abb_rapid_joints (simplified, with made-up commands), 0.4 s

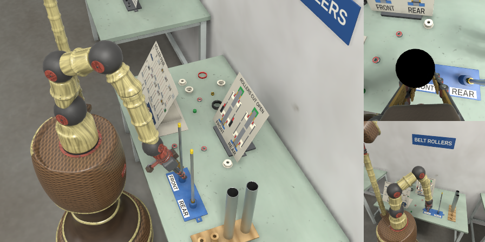R joints 13 4 51 113 99 19 -148, 467 -6 69, 32 25 -91, 62 -78 0, 38. Torso joints 166. Base. Camera 691 -1049 1539, -13 67 -73, 99 16 -3
MoveAbsJ [12.7,3.5,50.7,112.7,98.5,18.9,-147.8], v10, fine, tool0;
g_MoveTo 38.5;
Set_torso [166.3];
Set_base [0.0,0.0,0.0];

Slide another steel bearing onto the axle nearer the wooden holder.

MoveAbsJ [15.8,-2.1,41.3,124.8,84.2,18.1,-135.7], v200, fine, tool0;
g_MoveTo 48.5;
Set_torso [163.1];
